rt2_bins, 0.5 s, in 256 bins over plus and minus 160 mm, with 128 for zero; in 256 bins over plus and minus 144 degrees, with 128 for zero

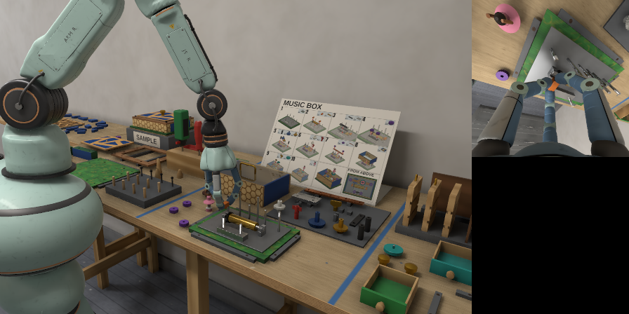R 257 -369 72, 0 -13 -99, 0 -99 13, 12, tips 0 -5 145, 17 8 146, -16 8 146. Base. Camera -412 -916 466, 76 57 -30, 61 -80 1

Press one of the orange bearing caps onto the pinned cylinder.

0 128 128 123 128 128 128 255 128 128 128 128 129 128 128 128 128 128 128 128
